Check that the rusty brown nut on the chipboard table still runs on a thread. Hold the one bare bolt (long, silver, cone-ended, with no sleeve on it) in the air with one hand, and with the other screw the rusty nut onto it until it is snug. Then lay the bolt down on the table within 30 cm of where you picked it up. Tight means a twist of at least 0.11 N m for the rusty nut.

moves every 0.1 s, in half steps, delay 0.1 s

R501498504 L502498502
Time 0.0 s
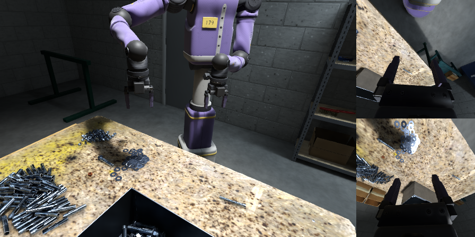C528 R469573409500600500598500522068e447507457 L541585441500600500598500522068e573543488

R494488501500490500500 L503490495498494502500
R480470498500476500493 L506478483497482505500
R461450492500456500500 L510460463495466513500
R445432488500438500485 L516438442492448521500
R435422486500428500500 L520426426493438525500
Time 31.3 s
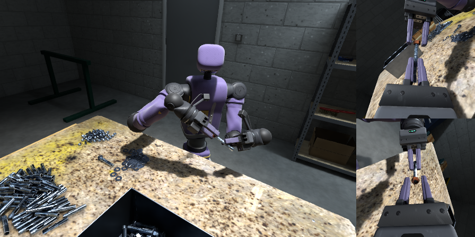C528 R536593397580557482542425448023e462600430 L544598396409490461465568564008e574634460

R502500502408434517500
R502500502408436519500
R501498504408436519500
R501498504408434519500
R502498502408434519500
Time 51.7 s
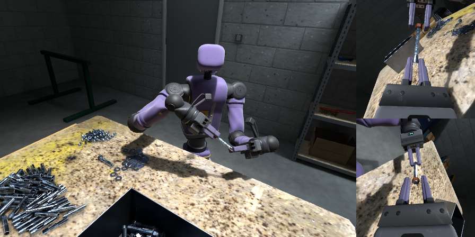C528 R537593397580557482537429440023e462600430 L551604393409490461465568564012e579634460

R502500502408436519500
R502500502408434519500
R501498504408434519500
R501498504408436519500
R502498502408436519500
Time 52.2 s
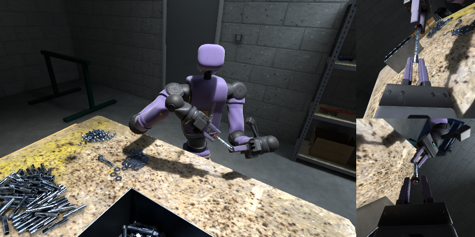C528 R537593397580557483558430541023e463601430 L551604393409490461465568564012e579634460

R502498502410434520500
R502500502408434519500
R501500504408436517500
R501498504408436519500
R502498502408436519500
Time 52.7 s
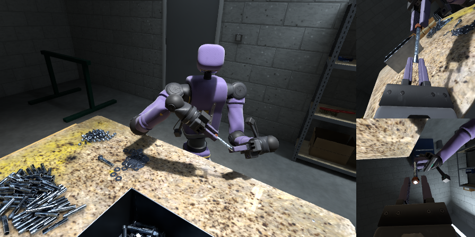C528 R537593397580557483517506598023e464603430 L551604393409490461465568564012e579634460

R502498502408434519500
R501498504408434519500
R501498504408436517500
R502500502408436517500
R502498502408436519500
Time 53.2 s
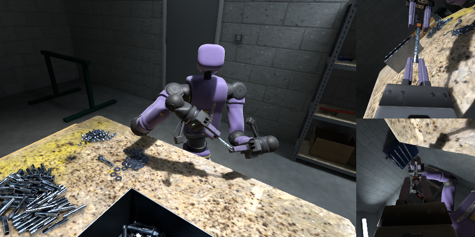C528 R537593397580557483457576550023e465603429 L551604393409490461465568564012e579634460

R502498502408436519500
R501498504408434517500
R501500504408434517500
R502500502430450514477
R502498502468478507500
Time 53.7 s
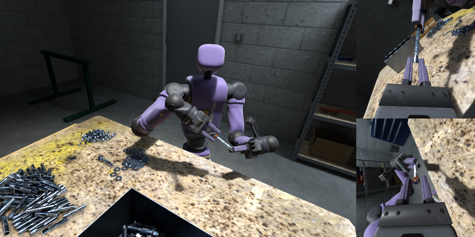C528 R537593397580557483444564447023e466604429 L551604393409490461465568564012e579634460

hold
hold
R501500504500500500500
hold
R501498504519514496500
R502498502555540489500
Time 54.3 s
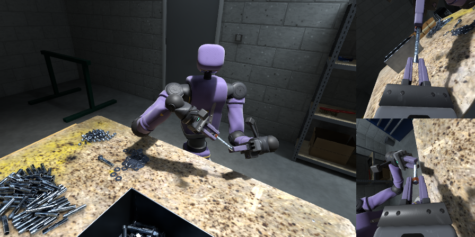C528 R537593397580557483448553433013e466604429 L551604393408490461465568564012e579634460

R502498502581558484500
R501500504588562482500
R501500504588562482500
R502498502588562482500
R502498502590564482500
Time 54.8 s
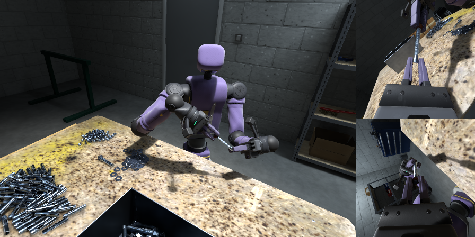C528 R537594397580557482445582513013e465604429 L551604393408490461465568564012e579634460

R501498504590564482500
R501498504588562482500
R502498502588562482500
R502498502590564482500
R503498503590564482500e496492499
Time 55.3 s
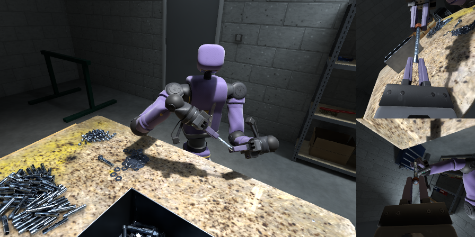C528 R537593397580557483492540591013e465603430 L551604393409490461465568564012e579634460

R503498503588562482500
R502498502588562482500
R502498502588564482500
R502498502588564482500
R502498502588564482500
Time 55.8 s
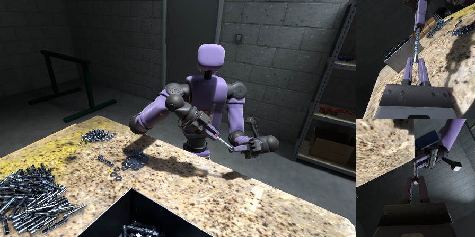C528 R537594397580557483548457577013e463601430 L551604393409490461465568564012e579634460

R502498502588564482500
R502498502588564482500
R502498502588564482500
R502500502588564482500
R502500502588564482500
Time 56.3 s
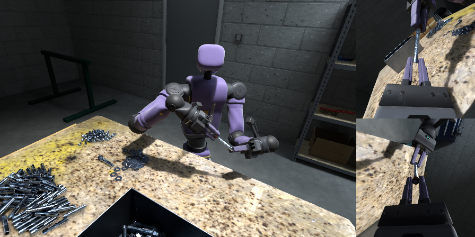C528 R537593397580557483555418484013e463601430 L551604393409490461465568564012e579634460

R502498502588564482500
R501498504590564482500
R501498504590564480500
R501498504588564480500
R501498504568550486500
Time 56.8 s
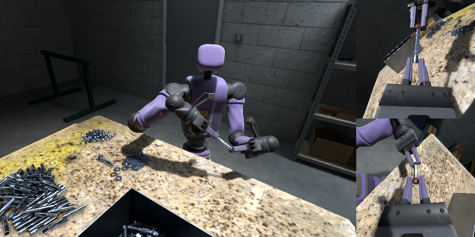C528 R537594397580557483507463407013e462600430 L551604393408490461465568564012e579634460

R502498502534524495500
hold
hold
hold
R501500504500500500510
hold
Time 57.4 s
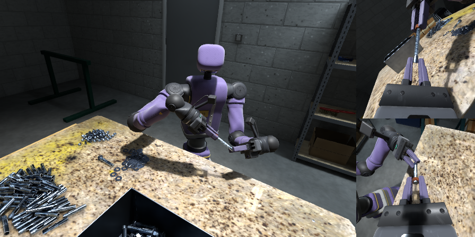C528 R537593397580557483484493402013e462599430 L551604393408490461465568565011e579634460

hold
hold
R487490503
R462478506
R438474503500500500517 L502500502
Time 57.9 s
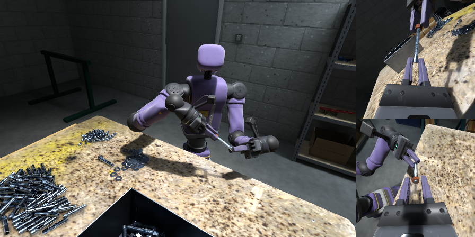C528 R536593397580557483484493402023e461599431 L551604393409490461465568564011e579634460

R419480495 L506502499
R419490489500500500520 L513508495505502497500
R435498486 L518514492514504491500
R459502489 L521522488524506485500
L525530487531508480500
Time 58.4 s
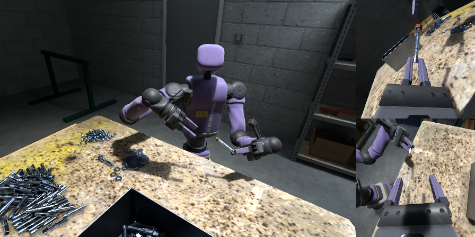C528 R517589395580557483484493402057e452596439 L553606392408495462469566568011e581633458

R498500502 L527536487538510473500
L530542486543508470500
L527544487544506468500
L524546491544504466500
R501498504 L522546494542500466500
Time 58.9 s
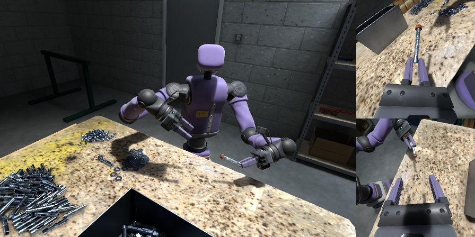C528 R514589394580557483484493402057e451595440 L560617387408531475489542590011e592623450

R501498504 L519544498538498467500
L516540501533498470500
L512536502530498474500
L509532504525496477500
L507526504519496479500
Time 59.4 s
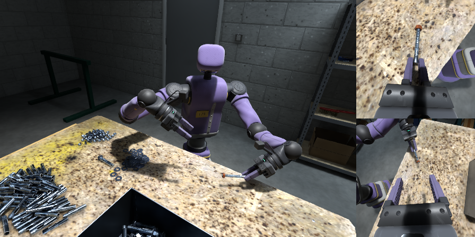C528 R514589395580557483484493402057e451595440 L565630385422563491497510599011e594613444

L505524503513498486500
L503522505
L501518504500500498500
L501512506
L499504506
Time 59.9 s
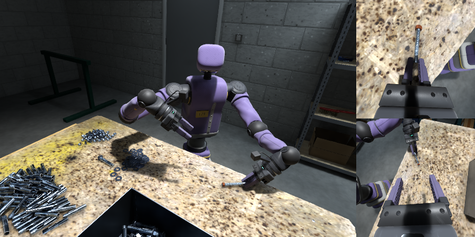C528 R514589394580557483484493402057e451595440 L566637385430571497495500600011e593610442

hold
hold
L501498506
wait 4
L500498508
hold
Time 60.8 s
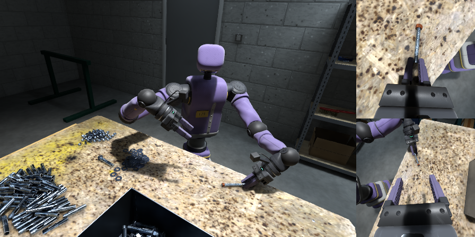C528 R514589394580557483484493402057e451595440 L566638385430571497496500600011e593611442

hold
hold
L501498506500500500516
hold
hold
hold
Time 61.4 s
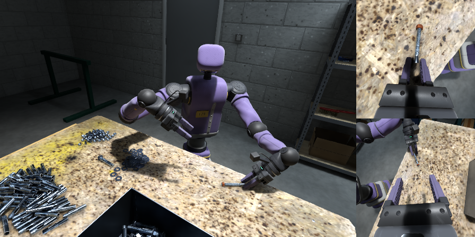C528 R514589394580557483484493402057e451595440 L566638385430572497495500600025e593611443

hold
hold
L501486506
L503464507
L506442509500500500520
L514426513
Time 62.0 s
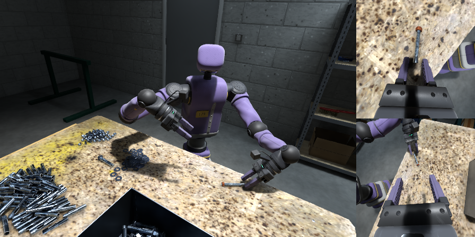C528 R514589394580557483484493402057e451595440 L566635385430572497495500600027e593611443

L524420520500500502540e531466498
L537424526e548464506
L539440529500500500500e545468510
L531462525e535476509
L521478519e521482507
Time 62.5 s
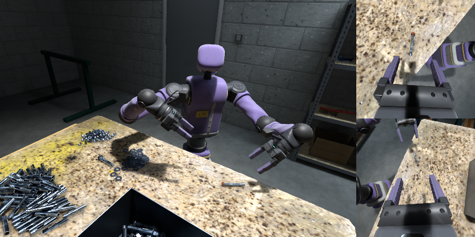C528 R515589395580557483484493402057e451595440 L573615390430572496495500600067e602604443

hold
hold
hold
hold
hold
L502500502
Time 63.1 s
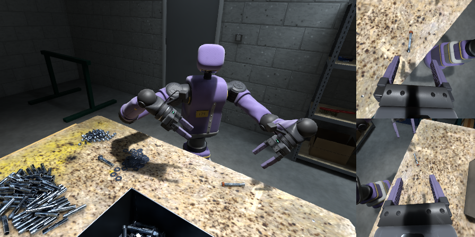C528 R514589394580557483484493402057e451595440 L576613392430572497495500600067e606602445

hold
hold
hold
hold
hold
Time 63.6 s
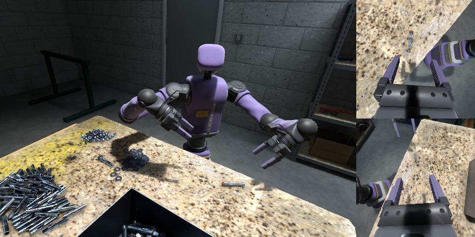C528 R514589394580557483484493402057e451595440 L576613391430572497495500600067e605602444

hold
hold
hold
hold
hold
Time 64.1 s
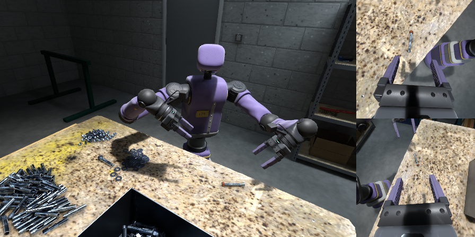C528 R514589394580557483484493402057e451595440 L576613391430572497495500600067e605602444

done
